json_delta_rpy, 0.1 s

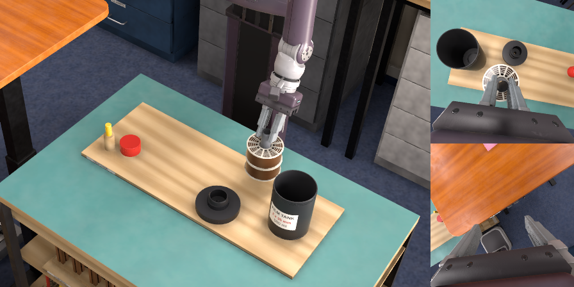R 238 -462 1184, 38 -6 -92, -37 -92 -9, 94. L 411 343 1019, 41 1 -91, 3 -100 0, 24. Base. Camera 1538 908 2212, -60 -38 -70, -57 82 5

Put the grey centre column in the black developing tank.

{"left": {"position": {"x": 2.8, "y": 4.2, "z": 19.5}, "rotation": {"roll": 0.0, "pitch": 0.0, "yaw": 0.8}, "grip": 0.14}}
